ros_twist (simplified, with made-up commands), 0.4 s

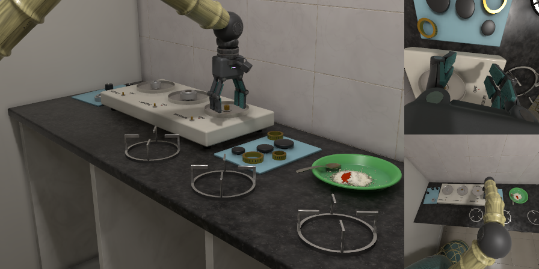R 765 -576 131, 0 1 -100, -94 33 0, 72. Base. Camera -443 -1576 597, 69 64 -34, 67 -74 -2

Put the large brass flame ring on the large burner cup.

twist: {linear: {x: -0.090, y: -0.205, z: -0.071}, angular: {x: 0.00, y: 0.00, z: -0.56}}
gripper: {position: 0.072}
cmd_vel: {linear: {x: 0.000, y: 0.000}, angular: {z: 0.000}}
